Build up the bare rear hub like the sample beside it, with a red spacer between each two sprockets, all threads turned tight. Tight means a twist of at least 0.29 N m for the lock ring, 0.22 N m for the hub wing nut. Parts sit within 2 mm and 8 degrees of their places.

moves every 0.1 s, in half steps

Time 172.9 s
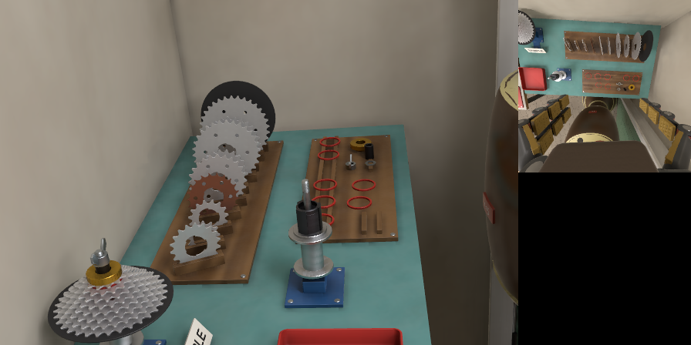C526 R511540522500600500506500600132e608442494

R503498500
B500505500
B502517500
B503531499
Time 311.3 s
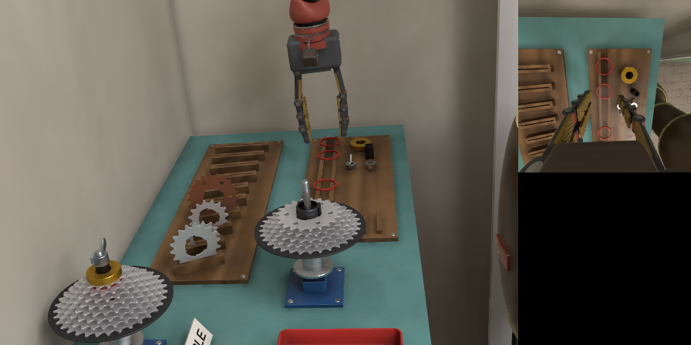C526 R517629558503600501599497487054e570490502

R504528505499504506500
hold
R502498496501500502500
hold
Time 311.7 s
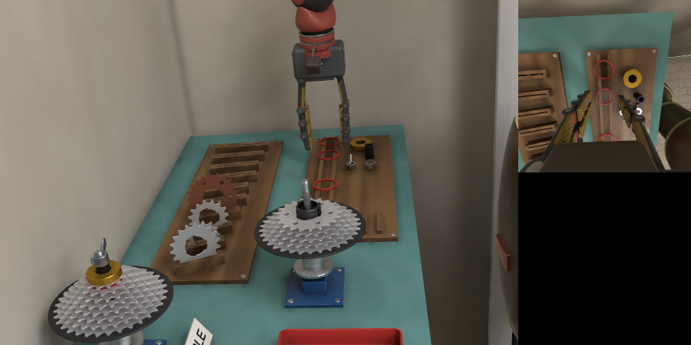C526 R517633559500600500599500485054e570492504

hold
hold
hold
R501496494
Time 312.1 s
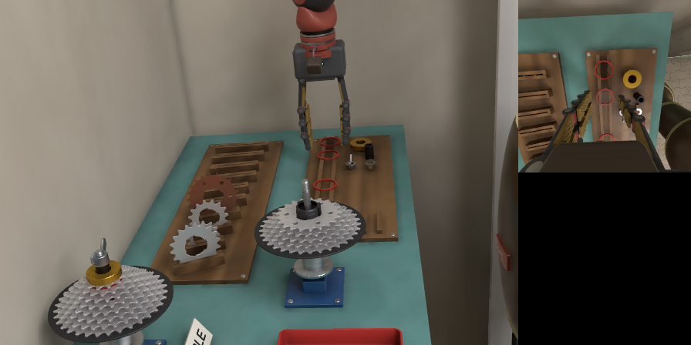C526 R517633559500600500599500485054e570492504

hold
hold
R500496497
hold
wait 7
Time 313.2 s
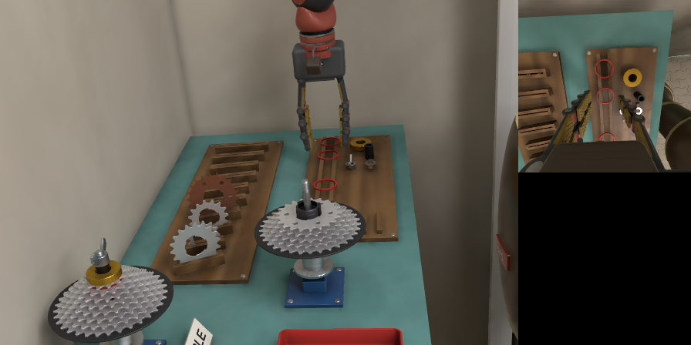C526 R517633558500600500599500485054e570492503

R503508498
R504520499
R504526499
R504522499
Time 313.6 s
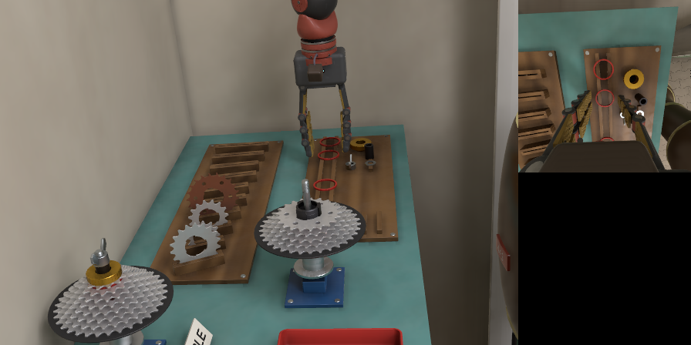C526 R517638558500600500599500485054e569494505

R503510498
hold
hold
R503496498500500500482
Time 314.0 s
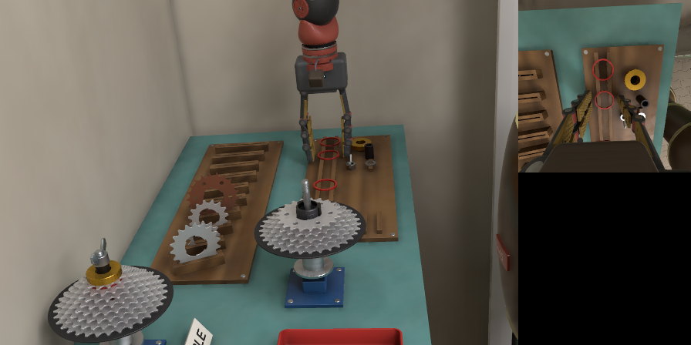C526 R518639558500600500599500485054e569495505

hold
hold
hold
hold
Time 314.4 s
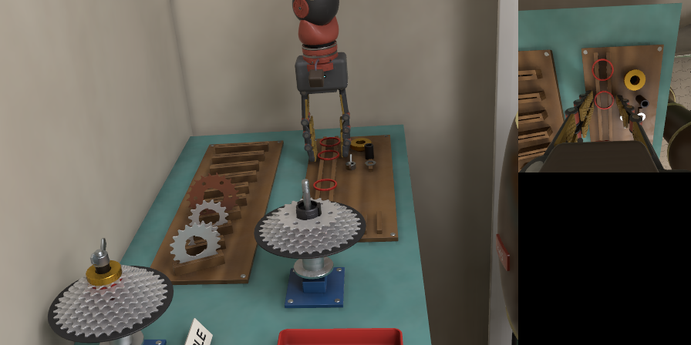C526 R518639558500600500599500485044e569495505

hold
hold
hold
R500494497500500500493
R499480496500498500504
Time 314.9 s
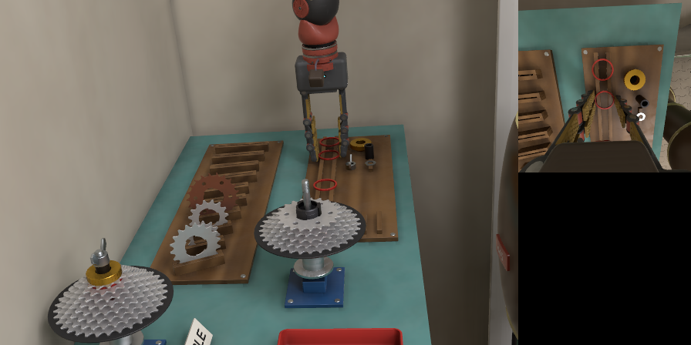C526 R518639558500600500599500485041e569495505

R500464490500494500500
R496456465497484500500
R493458438495472496500
R487460422495466496500
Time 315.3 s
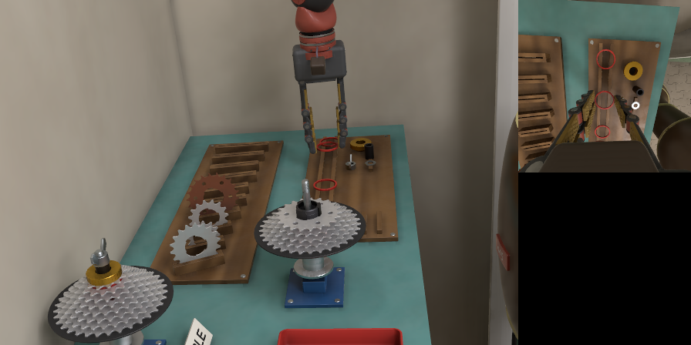C526 R517631551501600499600499497040e570489500

R485462416495466496500
R488464414494464495500
R488464414494464495500
R488462414492464496500
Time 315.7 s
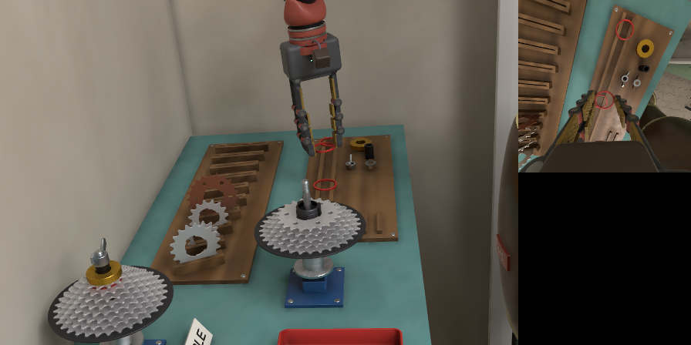C526 R514625535505600497598496521040e571483490

R488462414492464496500
R488462414492464496500
R487462415492464496500
R485462414492464496500
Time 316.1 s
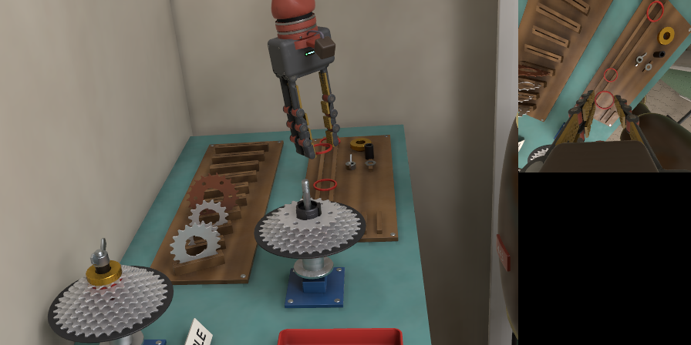C526 R510616515509599494587495549040e573477481

R487464412494464495500
R488464414494464495500
R487462415492464496500
R487462415492464496500
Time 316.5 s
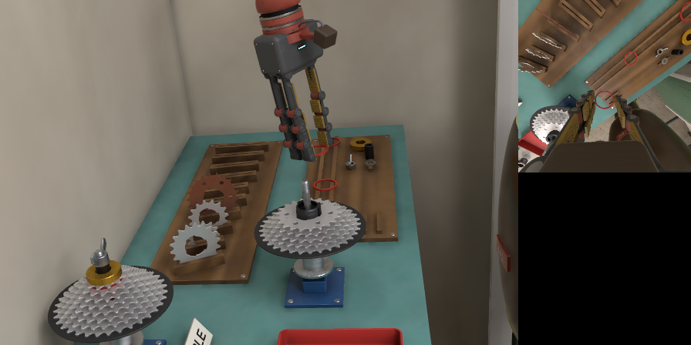C526 R507609498514599494572494569040e573473473

R487464415492464496500
R487464415492464496500
R488464414494464495500
R488462414495464496500
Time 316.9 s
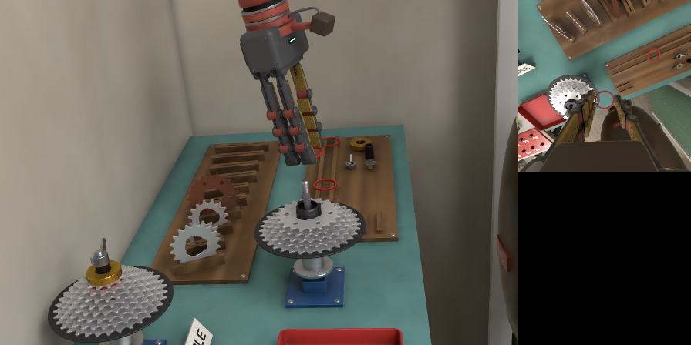C526 R504601477519598495547495588040e574470466

R487464415492464496500
R488476417492464496500
R487496422492466496500
R492526446495476496500
